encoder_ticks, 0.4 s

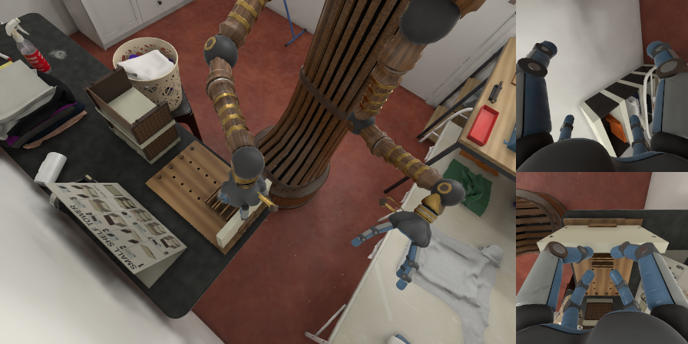R joints -11 58 -65 69 51 -99 101, 623 248 979, -1 -1 -100, 86 -51 0, 52, tips 0 -36 179, 36 0 179, 0 36 179, -36 0 179. L joints 26 -8 50 123 53 -85 -21, 380 665 999, 81 14 -57, -40 -59 -70, 195, tips 0 110 179, 110 0 179, 0 -110 179, -110 0 179. Torso joints 478. Base. Camera 823 462 1803, -34 -29 -90, -80 60 10
1920,2705,1305,2835,2629,923,3200,52,0,-36,179,36,0,179,0,36,179,-36,0,179,2340,1957,2614,3446,2656,1077,1808,195,0,110,179,110,0,179,0,-110,179,-110,0,179,478,0,0,2048

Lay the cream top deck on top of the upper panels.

1895,2704,1305,2807,2623,949,3199,53,0,-36,179,36,0,179,0,36,179,-36,0,179,2339,1957,2614,3446,2657,1076,1807,195,0,110,179,110,0,179,0,-110,179,-110,0,179,478,0,0,2048
